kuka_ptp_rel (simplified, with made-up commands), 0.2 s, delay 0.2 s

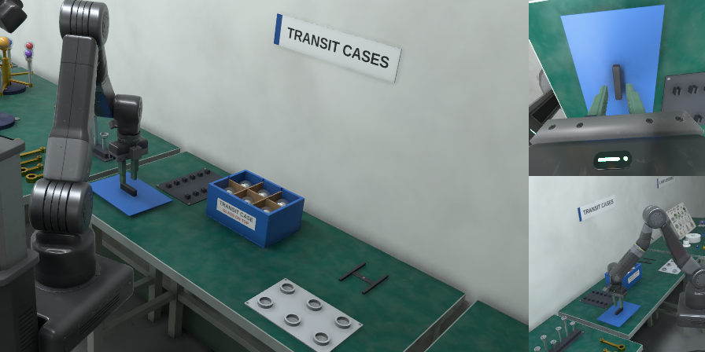R joints -24 39 95 0 46 -46, 502 122 862, 0 0 -100, 94 -34 0, 30. Torso joints 428. Base. Camera -908 -827 1729, 84 31 -44, 39 -91 11

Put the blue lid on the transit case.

PTP_REL {A1 -0.05, A2 1.36, A3 0.66, A4 -0.12, A5 -2.59, A6 0.15}
